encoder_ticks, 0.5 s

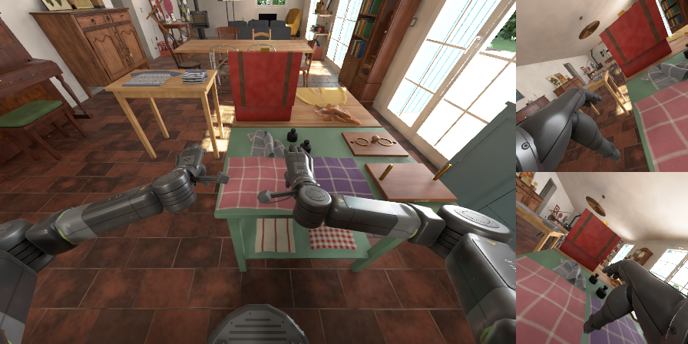R joints 67 39 -80 124 -9 -84 84, 537 -100 126, 64 0 -77, 77 -1 64, 96, tips 15 -12 123, 21 106 124, 4 106 125, -13 107 122, -28 104 102. L joints 64 48 -70 124 4 -81 82, 549 183 120, 52 1 -85, -84 -16 -52, 96, tips 15 12 123, 21 -106 124, 4 -106 125, -13 -107 122, -28 -104 102. Torso joints 237. Base. Head 0 40. Camera 123 0 527, 70 0 -71, 0 -100 0
2811,2488,1133,3463,1944,1089,3002,96,15,-12,123,21,106,124,4,106,125,-13,107,122,-28,104,102,2773,2599,1255,3458,2095,1127,2984,96,15,12,123,21,-106,124,4,-106,125,-13,-107,122,-28,-104,102,237,0,0,2048,2047,2504

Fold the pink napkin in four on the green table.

2809,2488,1132,3462,1942,1091,3004,96,15,-12,123,21,106,124,4,106,125,-13,107,122,-28,104,102,2857,2568,1102,3462,2000,1158,3044,96,15,12,123,21,-106,124,4,-106,125,-13,-107,122,-28,-104,102,238,0,0,2048,2048,2504
